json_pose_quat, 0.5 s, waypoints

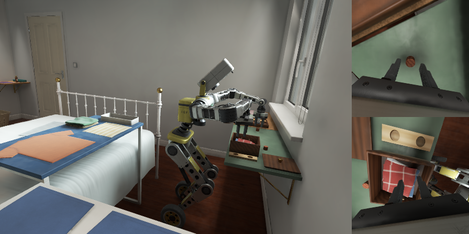R 343 -150 872, 0 0 -100, -92 -40 0, 35. L 489 379 813, 0 0 -100, 81 -59 0, 50. Base. Camera 315 -1432 1287, -30 92 -26, 94 33 6
{"right": {"position": [0.343, -0.150, 0.872], "rotation": [0.001, -0.835, 0.550, 0.002], "gripper": 0.035}, "left": {"position": [0.489, 0.379, 0.813], "rotation": [0.001, -0.892, -0.452, -0.001], "gripper": 0.050}, "base": [0.000, 0.000, 0.000]}

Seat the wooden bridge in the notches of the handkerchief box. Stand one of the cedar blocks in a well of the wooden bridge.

{"right": {"position": [0.359, -0.207, 0.878], "rotation": [-0.002, -0.964, 0.267, 0.001], "gripper": 0.054}}
